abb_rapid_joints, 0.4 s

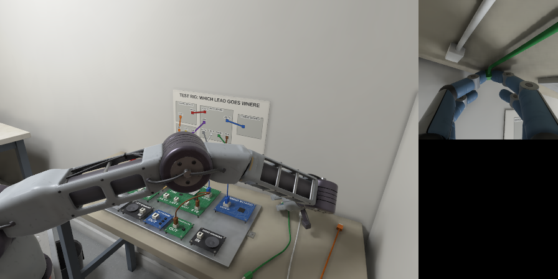R joints 27 68 47 -123 -70 -28, 1104 -174 27, 43 67 -61, -89 43 -15, 2, tips 18 -8 145, 18 11 145, -18 27 147, -18 -27 147. Torso joints 304. Base. Camera 435 -581 531, 57 74 -35, 80 -60 3
MoveAbsJ [26.5,68.2,47.1,-123.1,-70.4,-28.2], vmax, fine, tool0;
g_MoveTo 2.4;
Set_thumb [18.3,-7.7,145.3];
Set_index [18.4,10.7,144.8];
Set_middle [-18.4,26.5,146.7];
Set_ring [-18.4,-26.8,146.8];
Set_torso [304.2];
Set_base [0.0,0.0,0.0];

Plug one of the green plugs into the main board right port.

MoveAbsJ [26.6,67.5,47.9,-123.1,-70.5,-28.2], vmax, fine, tool0;
g_MoveTo 0.0;
Set_thumb [18.2,26.0,120.6];
Set_index [18.4,-35.2,108.0];
Set_middle [-18.4,28.1,146.6];
Set_ring [-18.4,-27.7,146.9];
